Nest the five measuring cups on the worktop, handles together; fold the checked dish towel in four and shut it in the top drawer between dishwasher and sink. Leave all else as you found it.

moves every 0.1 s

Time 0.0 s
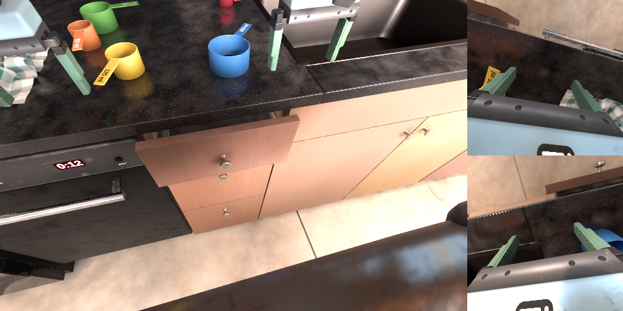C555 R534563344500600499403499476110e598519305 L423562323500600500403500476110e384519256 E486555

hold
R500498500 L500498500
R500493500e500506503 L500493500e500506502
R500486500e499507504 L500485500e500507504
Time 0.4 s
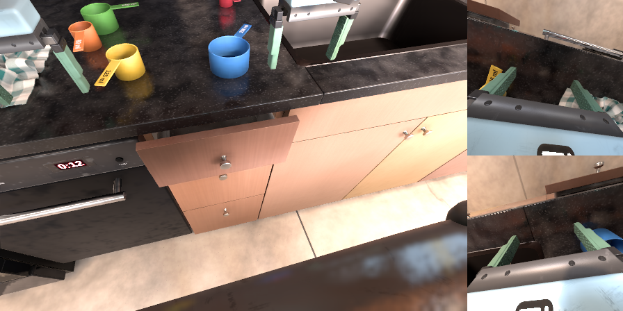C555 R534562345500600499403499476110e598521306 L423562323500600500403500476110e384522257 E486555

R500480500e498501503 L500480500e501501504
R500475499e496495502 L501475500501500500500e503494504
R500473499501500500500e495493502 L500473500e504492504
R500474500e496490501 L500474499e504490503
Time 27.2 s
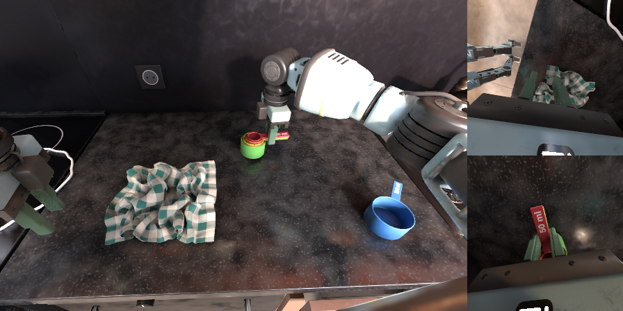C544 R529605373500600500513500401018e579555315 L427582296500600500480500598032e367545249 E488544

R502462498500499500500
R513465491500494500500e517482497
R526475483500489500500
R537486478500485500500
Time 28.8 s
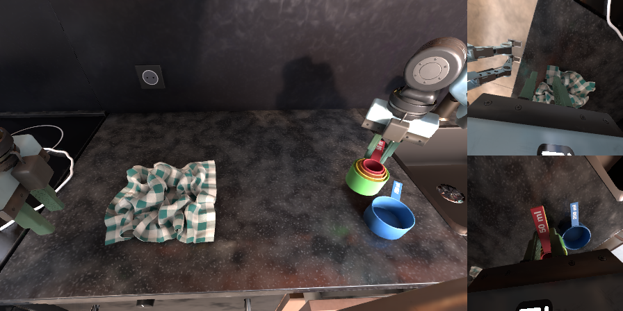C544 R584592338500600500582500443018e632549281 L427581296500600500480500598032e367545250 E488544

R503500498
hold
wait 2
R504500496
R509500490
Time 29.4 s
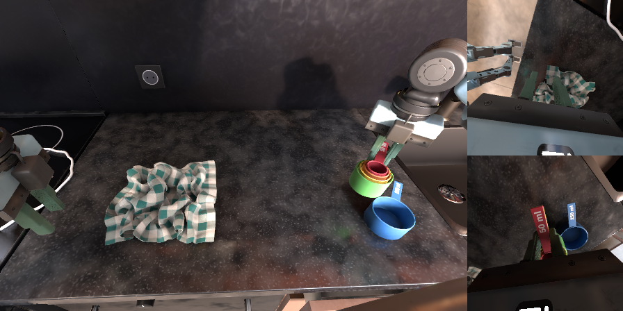C544 R585592336500600500582500442018e633549279 L427582296500600500480500598032e368545249 E488544

R515501482
R519502477
R521502475
R520501476500500500500
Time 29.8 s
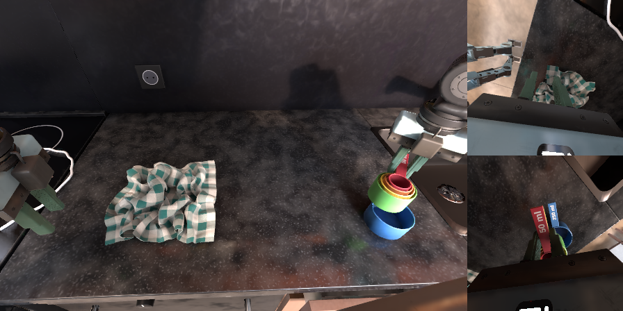C544 R593593326500600500582500442018e639548269 L427582296500600500480500598032e367545249 E488544

R516501480
R511501486
R505503494
R500506500
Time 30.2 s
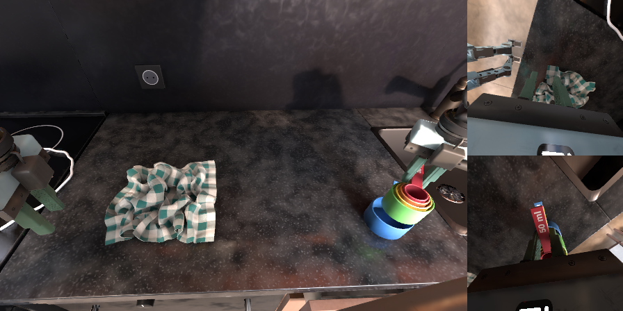C544 R597594322500600500582500442018e642548261 L427582296500600500480500598032e367545250 E488544

R498509502
R498512502
R499518501
R500523500
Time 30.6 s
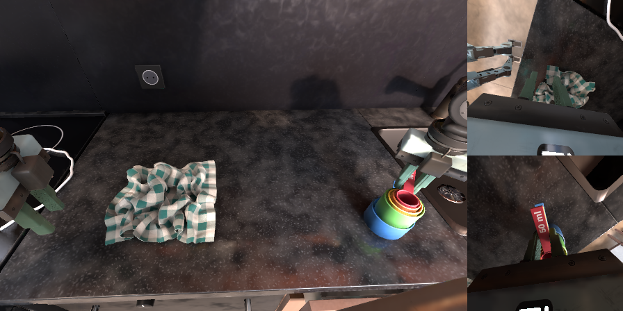C544 R596600322500600500582500442018e642548262 L427582296500600500480500598032e367545249 E488544

R500522500
R500518500
R500511500
R500504500500500500514
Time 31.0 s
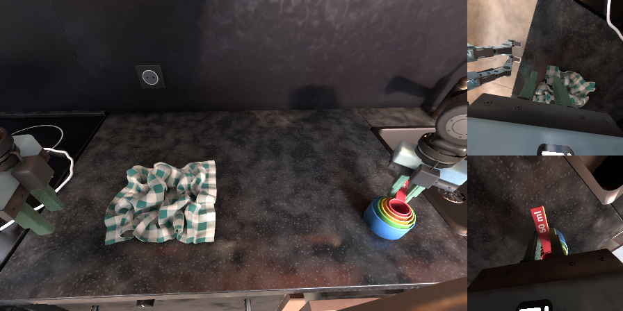C544 R596607322500600500582500442019e642549261 L427582296500600500480500598032e367545249 E488544

hold
hold
hold
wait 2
R500491500
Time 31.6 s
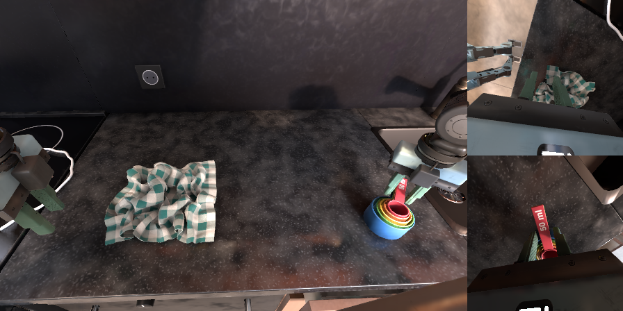C544 R596607322500600500582500442032e642549261 L427582296500600500480500598032e367545249 E488544

R499481500
R494470499500501500500
R486465497500503500500
R467474495500508500500
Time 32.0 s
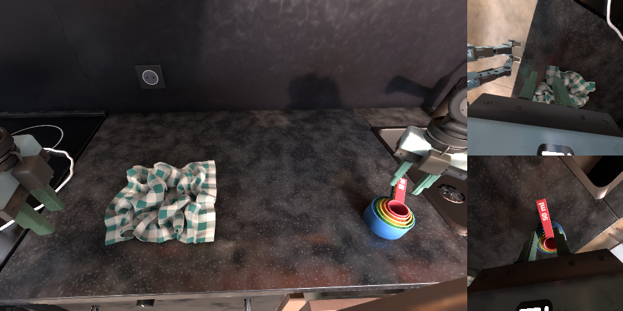C544 R593595322500600500581500441032e642548263 L427582296500600500480500598032e367545249 E488544

R449489493500512500500e487499531
R440498492500514500500
R439501491500515501500 L500501501
R438502490500515501500 L501503503500499500500
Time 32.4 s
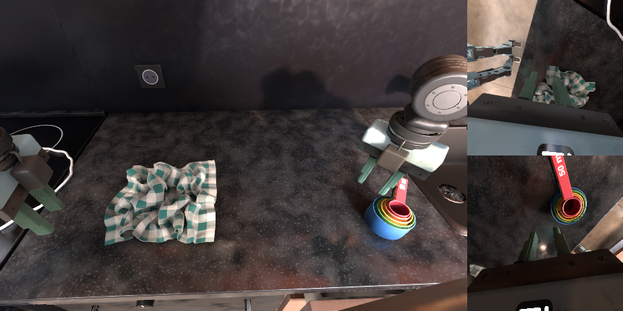C544 R570592318500600501568500426032e634548278 L427581296500600500480500598032e368545249 E488544

R439503490500515501500 L503507505
R439503491500516501500 L504510507500498500500
R439503491499516501500 L504513508500498500500
R439502490499515501500e451500539 L505516510500498500500
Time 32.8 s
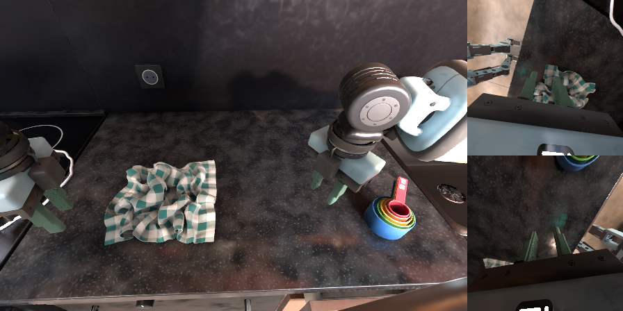C544 R544594315500600500549500413032e617550297 L428585299500600500478500597032e369546252 E488544

R439502490500515501500e447498535 L506518511500497500500
R439502491500515501500e444499531 L506521511500497500500
R439503491500515501500 L505525510500498500500
R439502490500515501500 L504527510500498500500
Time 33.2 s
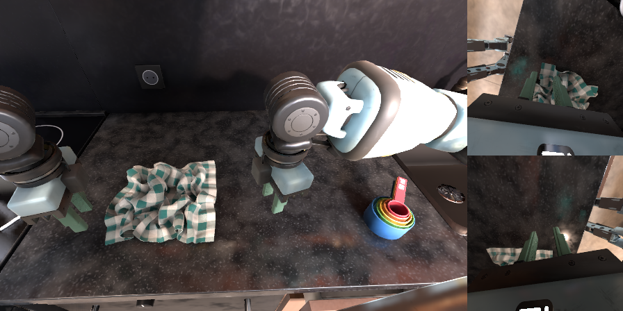C544 R518595311500600500529500404032e593550311 L431595304500600499474500597032e371551256 E488544

R439503490500515500500 L504527508500498500500
R442508491500515500500 L503525505
R446515492500513501500 L502523503501499500500
R461526494500509501500e464511501 L501520502
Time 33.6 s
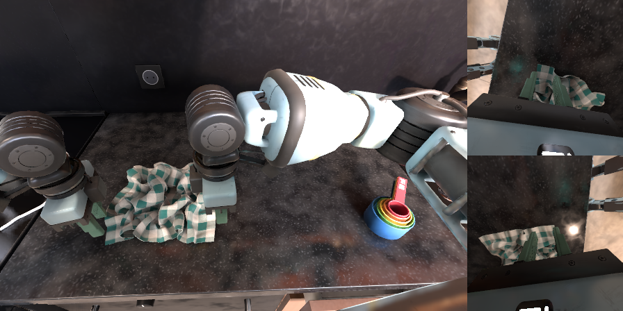C544 R493599308501600500508500400032e568552317 L432606306500600500472500596032e373556257 E488544

R478534496500506501500 L501517501
R491533499 L501514500
R498525500 L501511500
R501513501 L500506500
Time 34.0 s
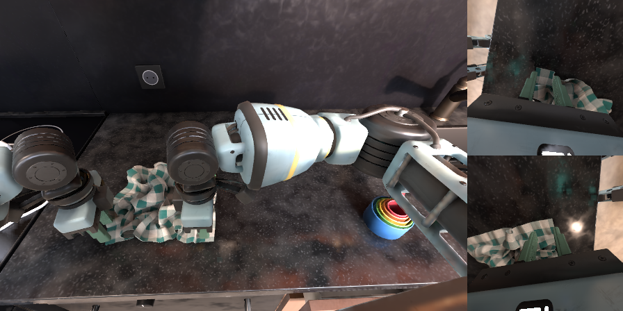C544 R486612307500600500502500400032e562559316 L432612307500600500472500596032e373559257 E488544

R501504500
hold
hold
hold
R500502501 L500501501501500501500
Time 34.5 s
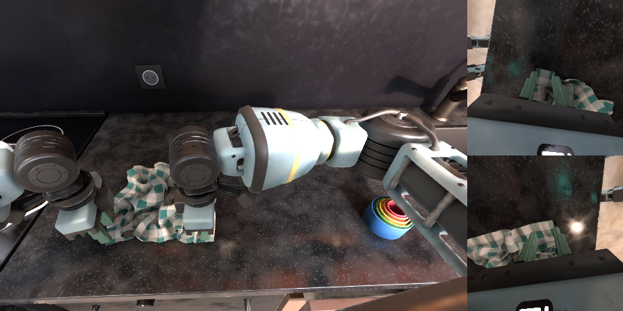C544 R487613307500600500503500400032e563560316 L432613307500600500472500596032e373559257 E488544

R501506501 L501504502505500502500
R502510501 L501507502509500502500
R502512502 L501509503512500503500
R501512502 L501509504512500504500
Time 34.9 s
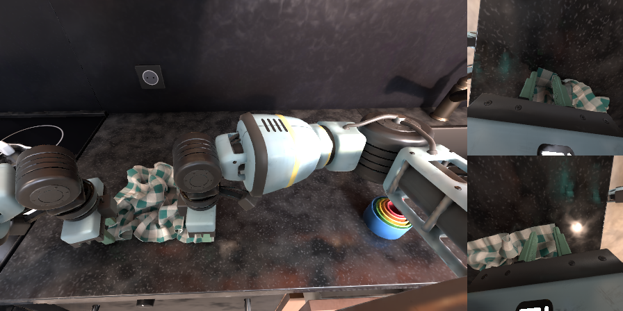C544 R487617308500600500503500400032e563562316 L432616308496599514472485595032e372560255 E488544

R501511502 L501508503511500503500
R501508502 L500506502508500502500
R501506501 L500506502
L501506500
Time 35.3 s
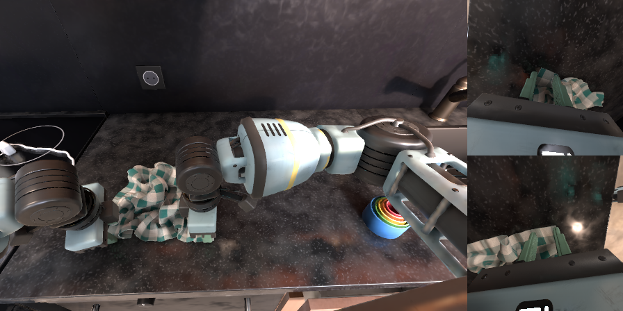C544 R487619309499600500503500400032e563563316 L432616309493597523472476593032e371562255 E488544

R501505501 L503505495
R501504501 L504505489
L506505484
R501503500 L506507483496500499500
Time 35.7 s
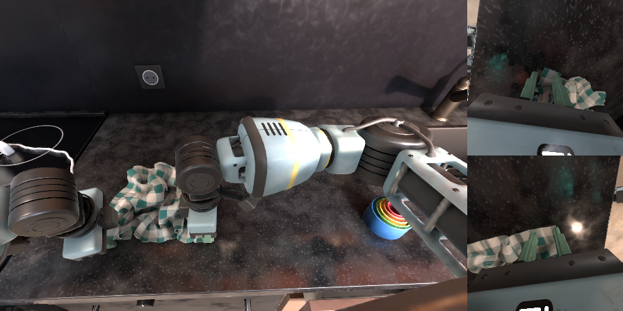C544 R487618308499600500503500400032e564563316 L434616305493597524472475593030e371562253 E488544

R501502500 L504508487492500497500
L503508490488500496500
L503507491485500496500
R501503500 L502506491485500496500
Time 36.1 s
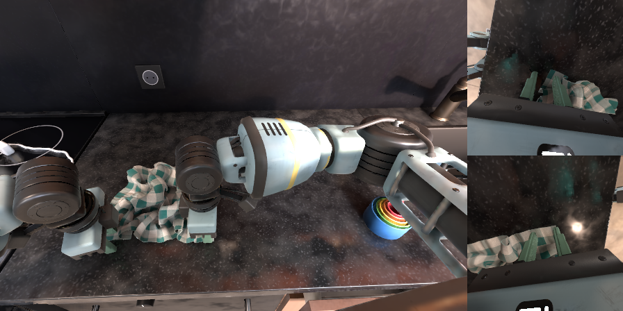C544 R487618308500600500503500400032e564563316 L434617303497600509471490595031e372562254 E488544

L502505493488500496500
R501502500 L501503496492500498500
hold
L500503499
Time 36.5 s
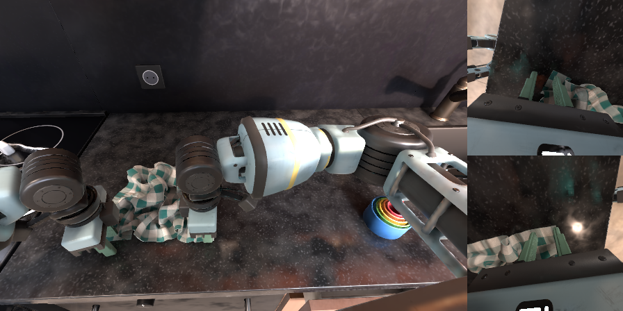C544 R487618308499600500503500400032e564563316 L435617302499600501471499596032e373562256 E488544

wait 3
L500503499500500500500
hold
L500504499500501500500
hold
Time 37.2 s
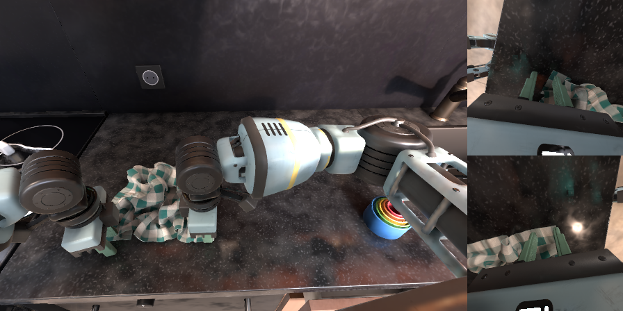C544 R487618308499600500503500400032e564563316 L435617302499600503471497596032e372562256 E488544

hold
hold
L500504499499500500500
L500503499500500500500
L500503499501500500500
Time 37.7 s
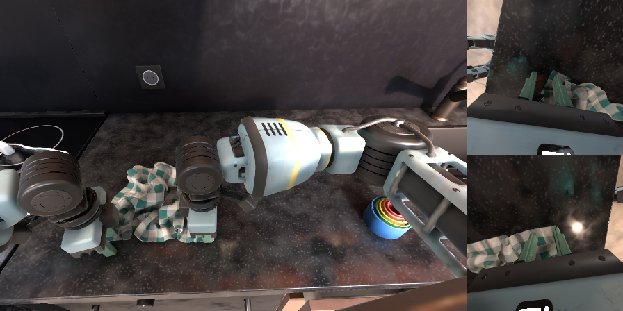C544 R487618308499600500503500400032e564563316 L435617302499600504472496596032e372562255 E488544

L500504499
hold
hold
L500504499499500500500
L500504499498500500500
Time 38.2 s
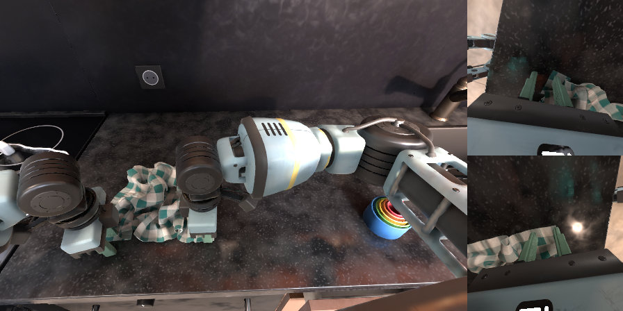C544 R487618308499600500503500400032e564563316 L435617302499600504472496596032e372562255 E488544

hold
L500503499
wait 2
R500503500500500500493 L500503499499500500493
hold
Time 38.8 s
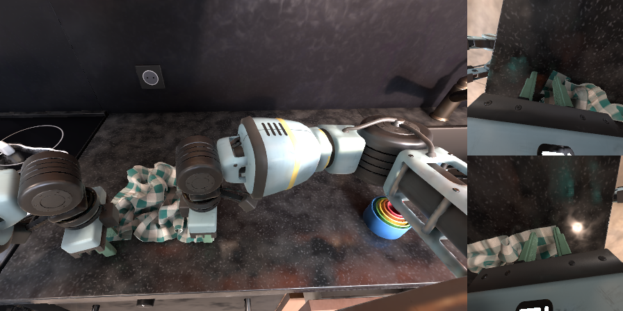C544 R487618308499600500503500400032e564563316 L435617302499600504472496596027e372562255 E488544

L500503499499500500493
R501503500500500499493
R501504500 L500503499499500500493
R500504500500500500493
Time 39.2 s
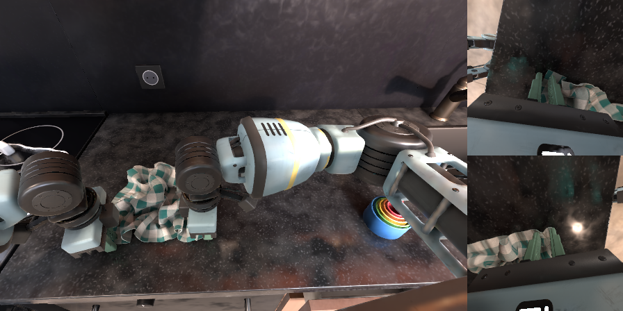C544 R487619308500600500503500400019e563563316 L435617302498600504471496596013e372562255 E488544

L500503499499500499495
R500503500500500500496
L500504499499500500497
R500503500500500500497
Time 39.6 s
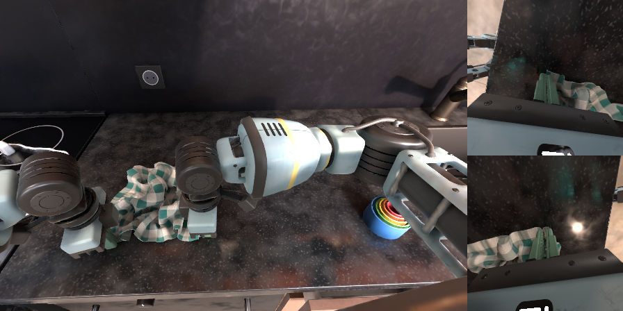C544 R487619308500600500502500400006e564563316 L435617302499600504471496596000e372562255 E488544

hold
R501504500 L500503500
hold
R500504500500500499497
L500504500
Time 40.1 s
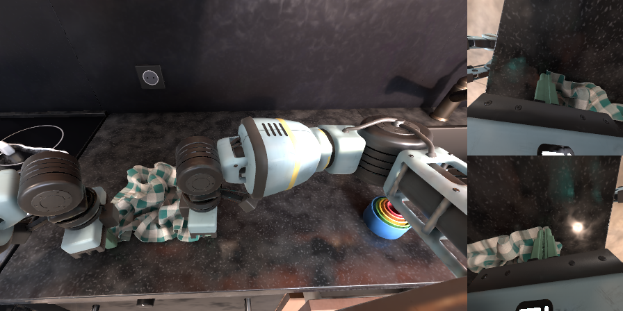C544 R487618309500600501502501400002e563563316 L435617302499600504471496596000e372562255 E488544

hold
R501503500500500500504
L500503500
R500504500
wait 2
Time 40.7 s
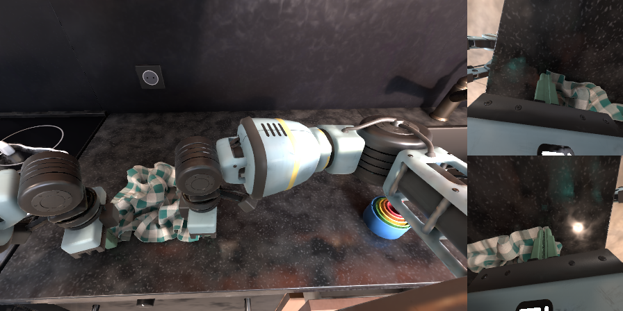C544 R487618309500600501502501400002e563563316 L435617302499600504471496596000e372562256 E488544

R500503500 L500504500
hold
hold
hold
R500504500 L500503500
hold
hold
R500503500 L500504500
hold
hold
R500504500
L500503500
hold
R500503500
L500504500
hold
hold
R500504500 L500503500
hold
hold
L500504500
R500503500
hold
hold
R500504500 L500503500
hold
hold
R500503500 L500504500
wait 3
L500498500497500499500
L500493500495500498516
L500490501
